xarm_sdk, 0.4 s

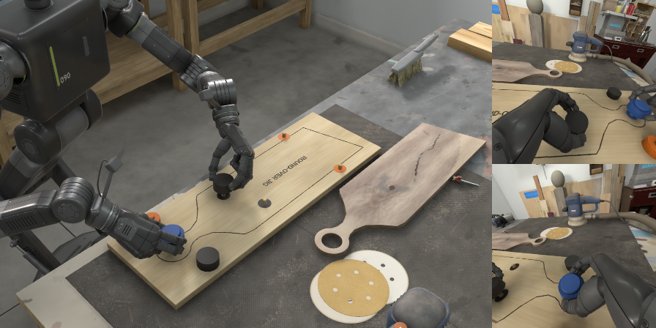R 511 -261 66, 24 66 -71, 94 -34 0, 49, tips 15 13 124, 23 78 126, 6 77 125, -10 41 57, -22 41 51. L 531 -55 70, -6 -70 -71, -100 9 0, 43, tips 15 -15 124, 24 -74 125, 6 -74 125, -10 -42 56, -22 -42 52. Base. Camera 1036 -950 977, -34 69 -64, 89 45 0
right.set_servo_cartesian([511.1, -261.1, 66.5, 180.0, -44.5, 70.0])
right.set_gripper_position(437)
right.move_thumb(15.2, 13.0, 124.3)
right.move_index(23.4, 77.7, 125.6)
right.move_middle(6.3, 77.1, 125.5)
right.move_ring(-10.2, 41.0, 56.8)
right.move_little(-21.7, 41.5, 51.4)
left.set_servo_cartesian([531.2, -54.6, 70.1, -179.8, -44.9, -95.4])
left.set_gripper_position(384)
left.move_thumb(15.3, -15.4, 124.2)
left.move_index(24.1, -74.0, 125.4)
left.move_middle(6.1, -73.5, 125.5)
left.move_ring(-10.2, -41.8, 56.4)
left.move_little(-21.8, -41.7, 51.5)
base.move(0.0, 0.0, 0.0)

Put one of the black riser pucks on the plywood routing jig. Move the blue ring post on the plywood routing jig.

right.set_servo_cartesian([511.1, -261.2, 67.3, 179.9, -44.4, 70.1])
right.set_gripper_position(306)
right.move_thumb(16.0, 23.6, 123.2)
right.move_index(22.8, 72.3, 125.1)
right.move_middle(6.3, 71.5, 124.4)
right.move_ring(-10.1, 43.0, 55.9)
right.move_little(-21.0, 40.6, 51.9)
left.set_servo_cartesian([530.8, -54.4, 66.2, -179.8, -44.8, -95.4])
left.set_gripper_position(253)
left.move_thumb(17.0, -26.4, 123.2)
left.move_index(22.8, -67.9, 124.6)
left.move_middle(6.0, -68.3, 124.3)
left.move_ring(-10.1, -43.2, 55.8)
left.move_little(-21.6, -42.3, 50.8)
